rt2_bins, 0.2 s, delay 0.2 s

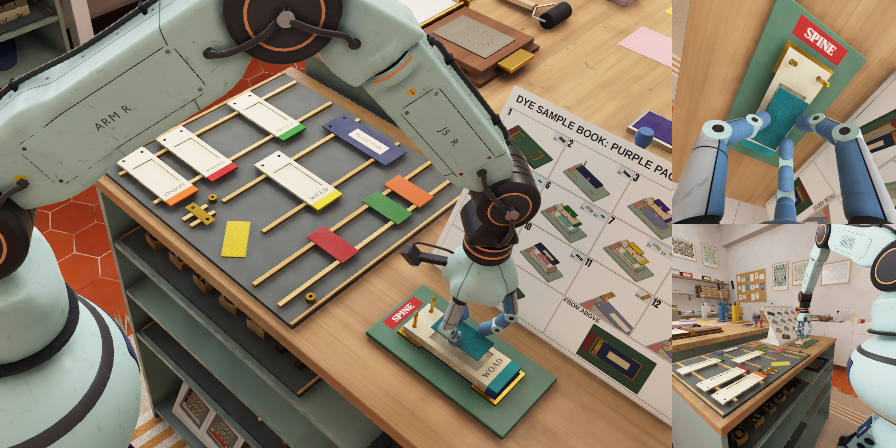R 432 -333 65, 0 0 -100, 100 1 0, 31, tips 0 -26 147, 18 14 146, -17 14 146. Base. Camera -174 -639 880, 53 48 -70, 70 -72 3

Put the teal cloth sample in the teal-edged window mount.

0 128 128 128 128 128 128 226 128 128 128 128 128 128 128 128 128 128 128 128
